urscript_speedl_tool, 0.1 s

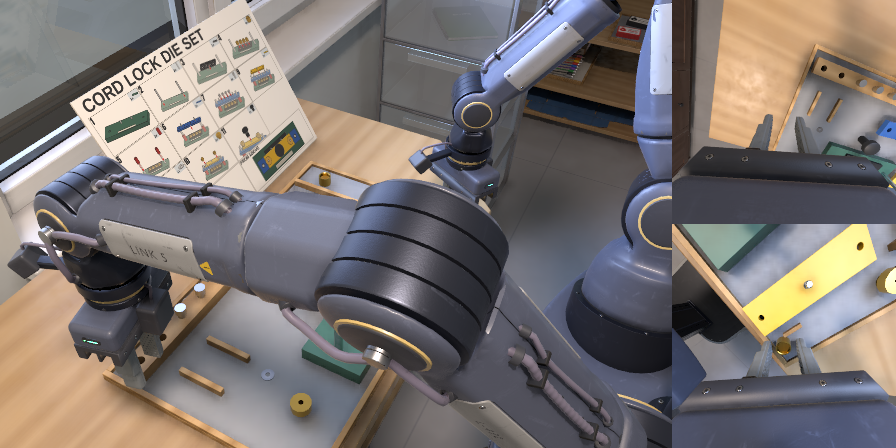R 202 709 802, 0 100 0, -52 0 85, 35. L -210 579 417, 0 100 0, 25 0 97, 32. Base. Camera 740, 0 67 74, 100 0 0

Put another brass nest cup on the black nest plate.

speedl(in_tool([0.000, 0.000, 0.000, 0.00, 0.00, 0.00]), a=5) # right
rq_move(255) # right
speedl(in_tool([0.000, 0.000, 0.000, 0.00, 0.00, 0.00]), a=5) # left
rq_move(181) # left
set_base([0.000, 0.000, 0.00])
